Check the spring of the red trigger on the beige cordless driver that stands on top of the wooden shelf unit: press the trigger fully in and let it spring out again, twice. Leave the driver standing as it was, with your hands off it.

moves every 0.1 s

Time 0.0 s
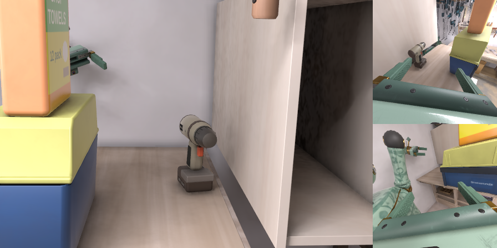C512 R347552448570510571571501430110e304617391 L430533551565529429424529442110e364513525

hold
L502499499500500499500
L509497496499500496500
L521493491496500492500
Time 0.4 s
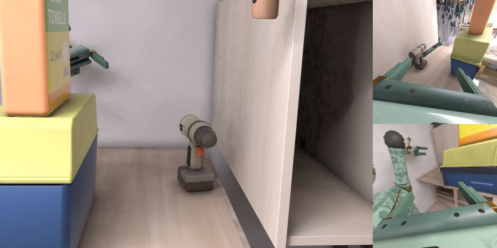C512 R346552448570510571571501430110e304617391 L433532550566525429425531442110e365513525

L534489486493499487500e507502499
L545487482491497483500e508503498
L554487480488494480500e511505496
L559490480485490480500e515506494
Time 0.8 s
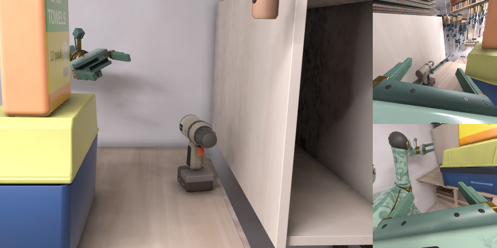C512 R347552448570510571571501430110e304617391 L453527541572497431437539433110e369515524

L560498483483485483500e516507493
L559509487483481488500e515508492
L555524491483478495500e515510492
L549541494483476502500e515510492
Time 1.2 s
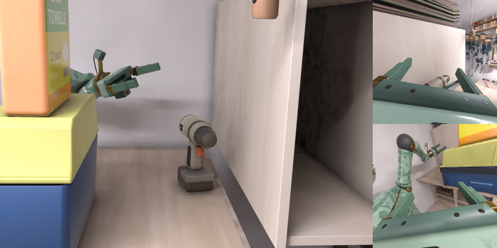C512 R347552447570510571571501430110e304617391 L477533535586473457463526411110e376518521

L541556494485476509500e514509491
L530566492488478515500e512509492
L519571490490482519500e509508493
L509568488492486520500e507507494
